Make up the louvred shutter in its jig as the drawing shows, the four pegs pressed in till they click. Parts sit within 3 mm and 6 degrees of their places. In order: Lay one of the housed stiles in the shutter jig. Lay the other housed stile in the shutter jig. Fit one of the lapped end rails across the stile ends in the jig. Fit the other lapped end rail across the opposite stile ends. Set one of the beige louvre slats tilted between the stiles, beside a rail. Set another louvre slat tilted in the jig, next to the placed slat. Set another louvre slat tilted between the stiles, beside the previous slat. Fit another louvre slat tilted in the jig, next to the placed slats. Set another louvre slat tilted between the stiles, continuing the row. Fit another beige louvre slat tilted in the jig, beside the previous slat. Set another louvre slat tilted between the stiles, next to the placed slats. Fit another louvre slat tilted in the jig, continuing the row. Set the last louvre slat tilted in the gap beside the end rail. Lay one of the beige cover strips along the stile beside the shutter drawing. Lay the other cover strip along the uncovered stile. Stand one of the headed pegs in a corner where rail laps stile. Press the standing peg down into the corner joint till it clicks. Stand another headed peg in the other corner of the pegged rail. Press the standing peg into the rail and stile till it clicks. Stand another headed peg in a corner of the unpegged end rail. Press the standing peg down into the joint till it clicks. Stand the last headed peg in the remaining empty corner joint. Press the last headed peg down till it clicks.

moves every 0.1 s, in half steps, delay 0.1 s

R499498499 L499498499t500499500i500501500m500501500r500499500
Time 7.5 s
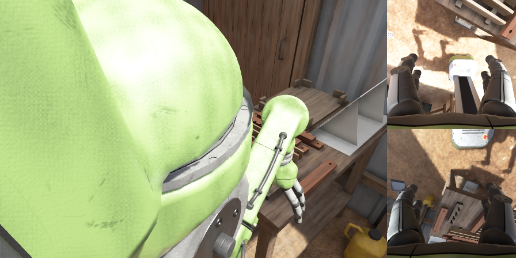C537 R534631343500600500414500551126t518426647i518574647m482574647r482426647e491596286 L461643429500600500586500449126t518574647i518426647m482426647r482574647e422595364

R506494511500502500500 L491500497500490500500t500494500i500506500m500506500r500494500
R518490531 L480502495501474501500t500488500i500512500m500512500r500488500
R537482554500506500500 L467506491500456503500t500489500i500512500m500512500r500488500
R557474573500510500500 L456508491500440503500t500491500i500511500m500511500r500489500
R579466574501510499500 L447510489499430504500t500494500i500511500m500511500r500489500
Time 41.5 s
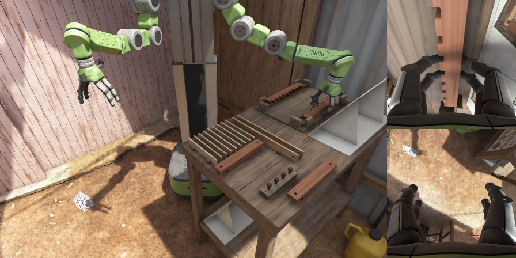C537 R390618465500600500597500474126t518426647i518574647m482574647r482426647e416579534 L648674514488599504559511420035t519524645i518473646m482473646r482524646e587595542

Lt500501500i500499500m500499500r500501500
Lt500501500i500499500m500499500r500501500
L499496501t500501499i500498499m500498499r500501499
L497474503t500506500i500495500m500495500r500506500
L493450499t500508501i500494500m500494500r500509500
L468442484i500496500r500507500
L440444465i500498500m500498500r500504500
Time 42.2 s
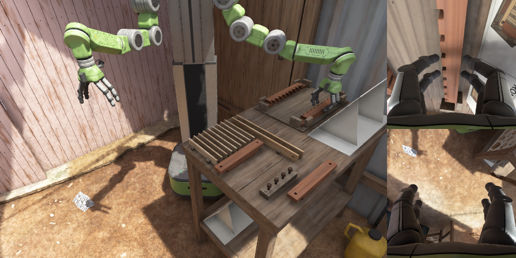C537 R390618465500600500597500474126t518426647i518574647m482574647r482426647e416579534 L647667513488599504559511420050t519532646i518467646m482467646r482532646e584595542

L415464447499498499500m500499500
L400486436500498497500
L395498434
L396500432499500499500
L396500432
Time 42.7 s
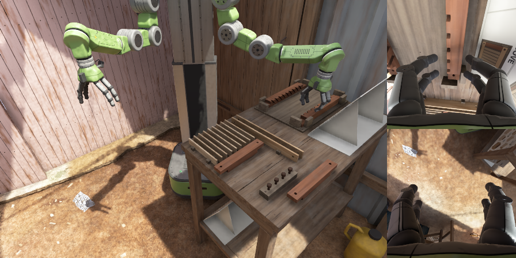C537 R389618465500600500597500474126t518426647i518574647m482574647r482426647e416579534 L624661498491599504560509420053t519534646i518466646m482466646r482534646e565601540

L395500434499500499500
L395498434499500499500
L395498434499498499500
L396496432497498497500
L398498434
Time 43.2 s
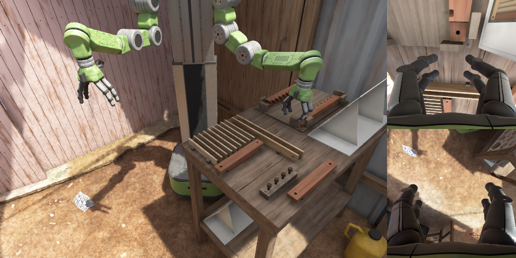C537 R390618465500600500597500474126t518426647i518574647m482574647r482426647e416579534 L596661479494600503561506421053t519534646i518466646m482466646r482534646e552605537

L398498434497500500500
L398498434499500499500
L396498435497500497500
L396498435
L398496434497500497500
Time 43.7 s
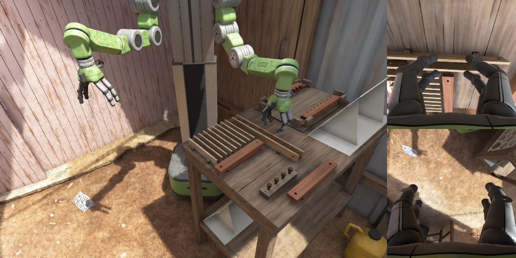C537 R390618465500600500597500474126t518426647i518574647m482574647r482426647e416579534 L569661460497600502561503421053t519534646i518466646m482466646r482534646e543606530

L399496432
L398498434496498499500
L399500435496498499500
L411514443
L431530454499500499500
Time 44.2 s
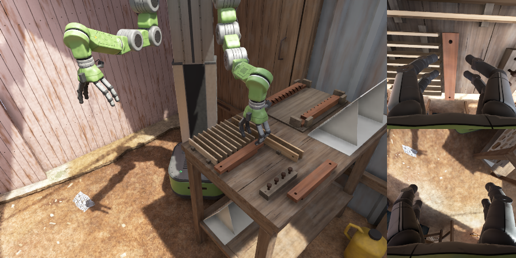C537 R389618465500600500597500474126t518426647i518574647m482574647r482426647e416579534 L542661442500600500562501421053t519534646i518466646m482466646r482534646e535603517

L461538474
L487536493
L501522501
L503506503
hold
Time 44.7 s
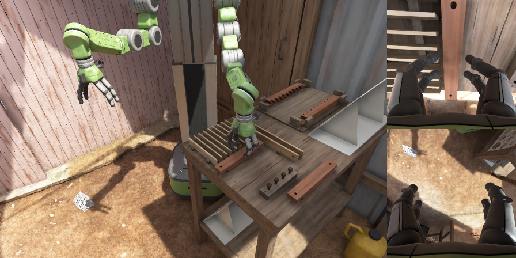C537 R389618465500600500597500474126t518426647i518574647m482574647r482426647e416579534 L535669437500600500562500421053t519534646i518466646m482466646r482534646e532604514

hold
L501500501
hold
hold
hold
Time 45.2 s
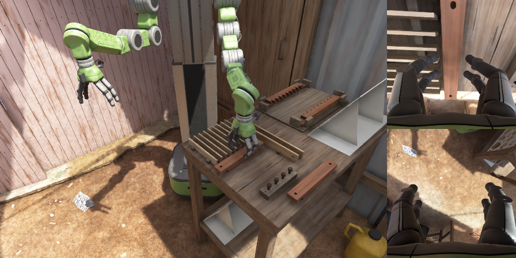C537 R389618465500600500597500474126t518426647i518574647m482574647r482426647e416579534 L535670437500600500562500421053t519534646i518466646m482466646r482534646e532604514

hold
hold
L503498503
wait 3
L503506503
L504514501
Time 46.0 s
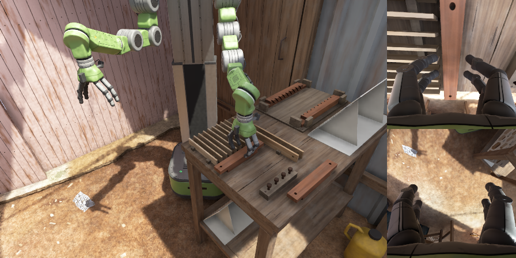C537 R389618465500600500597500474126t518426647i518574647m482574647r482426647e416579534 L535670437500600500562500421053t519534646i518466646m482466646r482534646e533604514

L503522503
L502522504
L500514503
hold
hold
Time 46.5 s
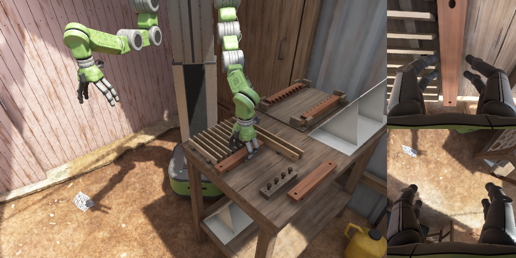C537 R389618465500600500597500474126t518426647i518574647m482574647r482426647e416579534 L535675437500600500562500421053t519534646i518466646m482466646r482534646e533605514

hold
hold
L501500501t500496500i500504500m500505500r500496500
L500502503
Lt500496500i500504500r500496500
L499500504t500496500i500504500m500505500r500496500
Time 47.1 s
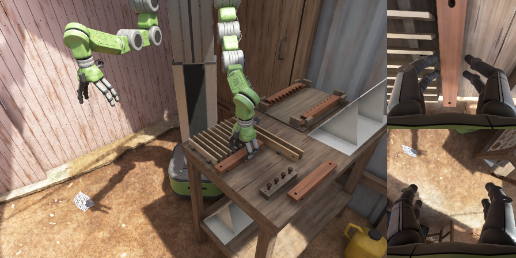C537 R389618465500600500597500474126t518426647i518574647m482574647r482426647e416579534 L535675437500600500562500421046t519531646i518469646m482469646r482532646e533605514

L500500503t500496500i500504500m500505500r500496500
L500502503t500496500i500504500m500505500r500496500
Lt500496500i500504500m500499500r500496500
Lt500501500i500504500m500499500r500496500
Lt499500500i500500501m500501500r500501500
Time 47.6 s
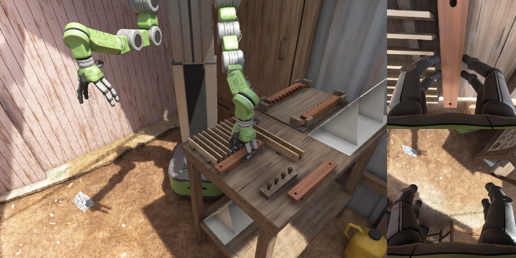C537 R389618465500600500597500474126t518426647i518574647m482574647r482426647e416579534 L535676437500600500562500421039t519527646i518472647m482472647r482527646e533605514

L500498503t500489497i500516496m500518495r500485496
L500494503t500477492i500532487m500534487r500469488
L501488501t500469486i500542478m500543478r500458479
L501468501m500541479
L503446506t500471487i500540479r500460479
L516424521500496500500
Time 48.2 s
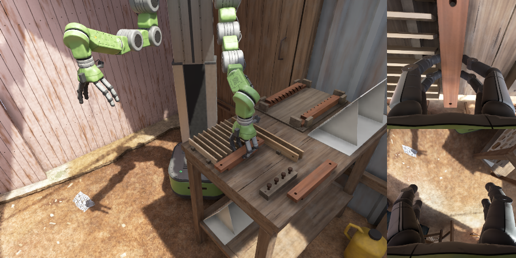C537 R389618465500600500597500474126t518426647i518574647m482574647r482426647e416579534 L536670437500600500562500421034t519524646i518475646m482475646r482524646e533604515

L535416539500488500500
L560442562500478500500
L582474580501472499500
L590492591503470500500
L590494591503468500500
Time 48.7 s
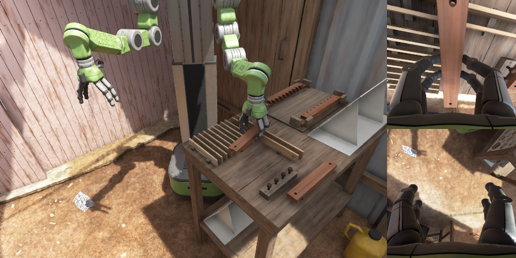C537 R389618466500600500597500474126t518426647i518574647m482574647r482426647e416579534 L552657454501600499576499435034t519524646i518475646m482475646r482524646e538608530

L590496591503468500500
L592496589503468500500
L590496591503468500500
L590496591504468498500
L592496592504470498500
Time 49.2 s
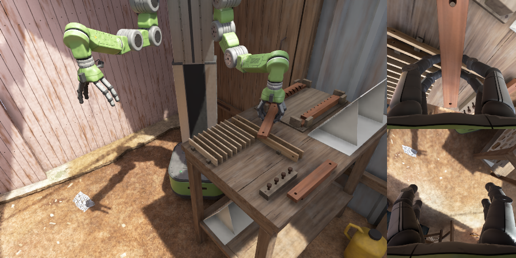C537 R389618465500600500597500474126t518426647i518574647m482574647r482426647e416579534 L576657478500600500592500460034t519524646i518475646m482475646r482524646e542610545

L592496592503470500500
L590494591501468499500
L590494591503468497500
L592494592504468498500
L592496592503468500500
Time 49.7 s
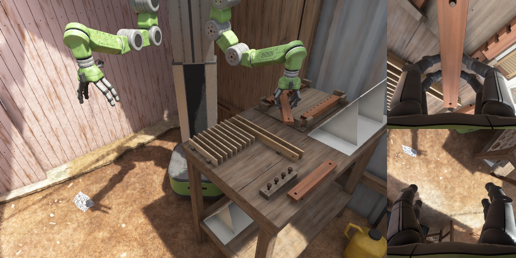C537 R390618465500600500597500474126t518426647i518574647m482574647r482426647e416579534 L600656502500600502599500487034t519524646i518475646m482475646r482524646e545610552

L592496592501468499500
L592494592501468499500
L592494592503468500500
L592494592503468500500
L592494592503468497500
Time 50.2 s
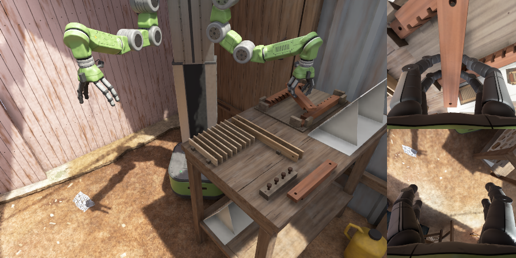C537 R390618465500600500597500474126t518426647i518574647m482574647r482426647e416579534 L624655525498600502599501517034t519524646i518475646m482475646r482524646e556608555

L590494594503470497500
L589494592501470499500
L590494594501468499500
L590492594501468499500
L589492592503468500500
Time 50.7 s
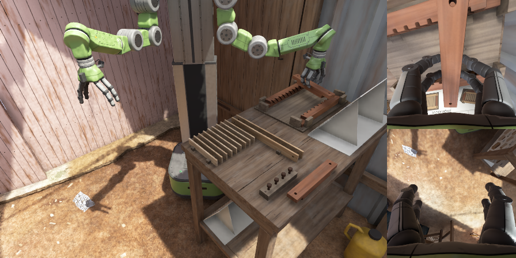C537 R390618465500600500597500474126t518426647i518574647m482574647r482426647e416579534 L648654549497600503590501544034t519524646i518475646m482475646r482524646e574604560

L585496585503470500500
L574502576503474497500
L548516551503484497500
L522526526503492500500
L506520508
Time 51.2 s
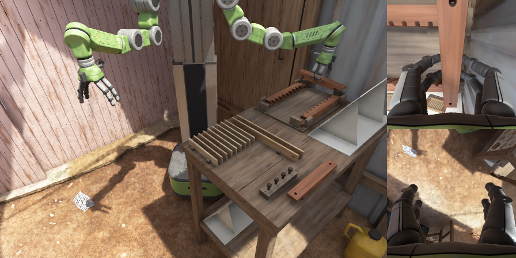C537 R390617466500600500597500474126t518426647i518574647m482574647r482426647e416579534 L663658565495600505580501560034t519524646i518475646m482475646r482524646e589597565

hold
hold
L497496503500500497500
hold
hold
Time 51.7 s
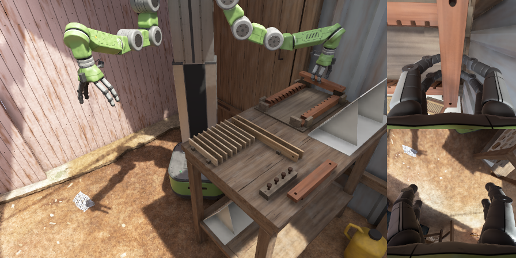C537 R390618465500600500597500474126t518426647i518574647m482574647r482426647e416579534 L664659565496600505580500560034t519524646i518475646m482475646r482524646e589598565

hold
hold
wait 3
L496496502
hold
hold
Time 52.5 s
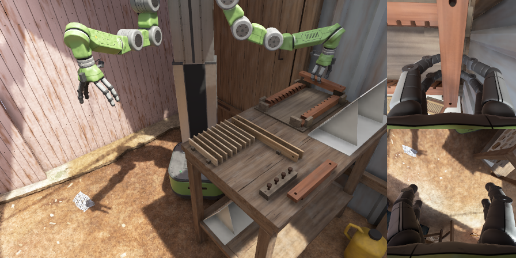C537 R390618465500600500597500474126t518426647i518574647m482574647r482426647e416579534 L663659565496600505580500560034t519524646i518475646m482475646r482524646e589598564

L499498501
hold
L497508503
L497526503501502501500
L500530506
L504520507
L504514507
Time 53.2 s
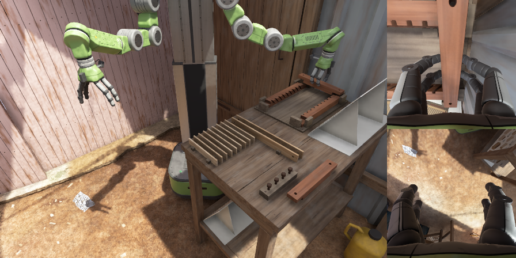C537 R390618465500600500597500474126t518426647i518574647m482574647r482426647e416579534 L664664566495600506580500560034t519524646i518475646m482475646r482524646e590599564

L503514503
L500512500
L504504496
L505504494496500496500
L501508499490500490500
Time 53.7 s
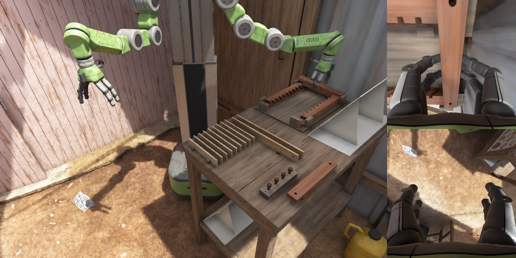C537 R390618465500600500597500474126t518426647i518574647m482574647r482426647e416579534 L665668565495600506580500560033t519524646i518475646m482475646r482524646e591599564

L497512503488500489500i501540480m501541478r501460479
L497514503
L497516503
L497516503
L497510503
